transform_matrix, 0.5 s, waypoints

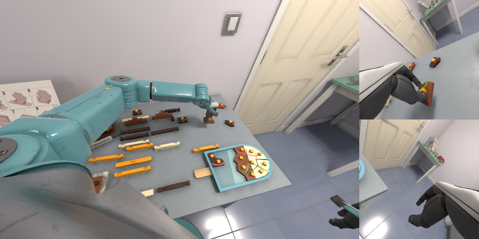R 420 -340 94, 0 0 -100, 84 -55 0, 18, tips 16 24 125, 15 70 125, 7 44 74. L 620 149 82, 0 0 -100, -98 19 0, 2, tips 15 -34 125, 16 -59 126, 6 -44 69. Base. Head 32 46. Camera 141 42 551, 59 37 -72, 53 -85 0
right matrix: 0.545 0.838 -0.003 0.420 0.838 -0.545 -0.003 -0.340 -0.004 -0.001 -1.000 0.094; gripper: 0.018; thumb: 0.016 0.024 0.125; index: 0.015 0.070 0.125; middle: 0.007 0.044 0.074
left matrix: -0.194 -0.981 -0.002 0.620 -0.981 0.194 0.003 0.149 -0.002 0.002 -1.000 0.082; gripper: 0.002; thumb: 0.015 -0.034 0.125; index: 0.016 -0.059 0.126; middle: 0.006 -0.044 0.069
base: 0.000 0.000 0.000
head: 0.558 0.807

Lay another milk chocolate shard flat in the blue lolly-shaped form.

left matrix: -0.084 -0.996 -0.001 0.486 -0.996 0.084 -0.003 0.006 0.003 0.001 -1.000 0.088; gripper: 0.000; thumb: 0.015 -0.040 0.123; index: 0.017 -0.054 0.124; middle: 0.006 -0.044 0.068
